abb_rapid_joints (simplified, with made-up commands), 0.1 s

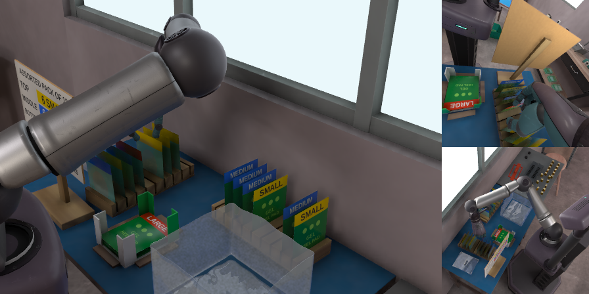R joints 8 65 76 81 -33 85 -90, 417 281 173, 7 -13 -99, -90 41 -12, 15, tips 15 26 124, 15 68 125, 7 44 74, -10 40 66, -21 39 59. Torso joints 683. Base. Camera 51 -711 707, 43 77 -48, 87 -49 1
MoveAbsJ [8.4,65.2,75.7,80.8,-32.7,85.2,-90.2], v10, fine, tool0;
g_MoveTo 14.7;
Set_thumb [14.9,26.2,123.9];
Set_index [15.4,68.2,125.1];
Set_middle [6.5,43.6,74.2];
Set_ring [-10.2,40.3,66.1];
Set_little [-21.3,39.2,59.3];
Set_torso [683.2];
Set_base [0.0,0.0,0.0];

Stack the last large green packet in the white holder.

MoveAbsJ [4.3,67.4,76.6,77.8,-34.1,91.6,-100.0], v200, fine, tool0;
g_MoveTo 14.4;
Set_thumb [14.9,26.3,123.9];
Set_index [15.3,67.9,125.0];
Set_middle [6.5,43.0,73.8];
Set_ring [-10.4,40.2,65.6];
Set_little [-21.0,39.3,59.3];
